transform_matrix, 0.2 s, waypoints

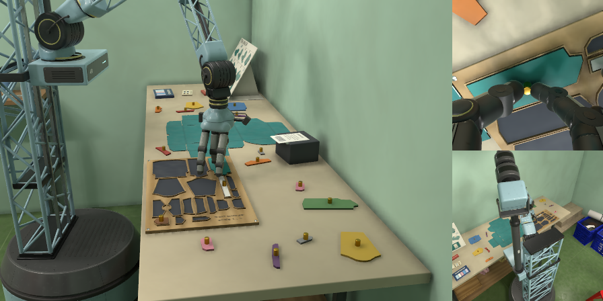R 648 -373 30, 0 0 -100, -30 -95 0, 7, tips 0 -17 175, 30 95 176, 0 13 178, -30 95 176. Base. Camera 649 -1738 582, 2 93 -36, 100 -2 0
matrix: 0.955 -0.297 -0.004 0.648 -0.297 -0.955 -0.003 -0.373 -0.003 0.004 -1.000 0.030; gripper: 0.007; thumb: 0.000 -0.017 0.175; index: 0.030 0.095 0.176; middle: 0.000 0.013 0.178; ring: -0.030 0.095 0.176
base: 0.000 0.000 0.000

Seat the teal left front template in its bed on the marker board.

matrix: 0.955 -0.297 -0.003 0.648 -0.297 -0.955 -0.004 -0.373 -0.002 0.004 -1.000 0.029; gripper: 0.000; thumb: 0.000 -0.008 0.172; middle: 0.000 -0.001 0.171
